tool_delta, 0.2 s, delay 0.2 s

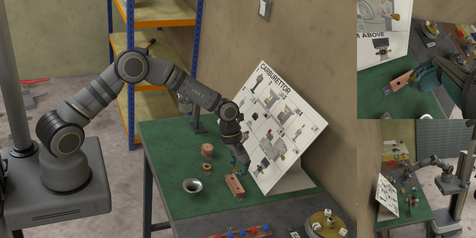R 238 817 926, -10 97 24, 61 25 -75, 11, tips 13 28 104, 19 52 105, 5 51 105. Base. Camera 903, 4 56 82, 100 -6 0

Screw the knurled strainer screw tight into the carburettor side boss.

R517409491540513504489t501509497i499495498m500496498 B500500500
